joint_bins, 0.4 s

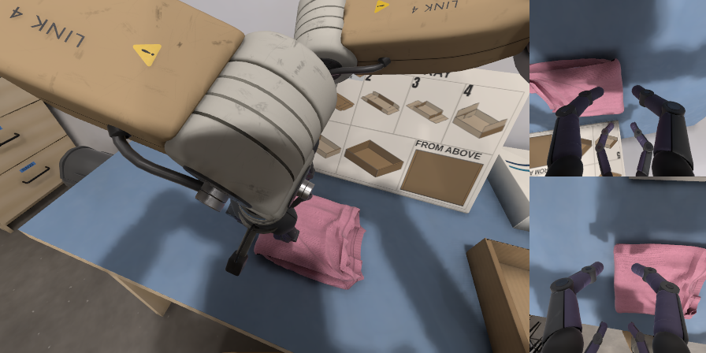R joints 125 -5 -120 75 -58 31 -75, 470 -37 889, 13 10 -99, -34 -93 -14, 41, tips 0 -30 146, 0 29 147. L joints 129 -13 -100 107 -74 11 98, 341 5 889, 34 1 -94, 35 93 14, 42, tips 0 29 146, 0 -29 147. Torso joints 375. Base. Head 0 45. Camera 118 2 1246, 70 0 -71, 0 -100 0

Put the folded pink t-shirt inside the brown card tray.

128 127 127 126 128 129 127 84 128 128 128 128 128 128 128 129 127 128 128 128 127 84 128 128 128 128 128 128 128 101 54 128 128 128
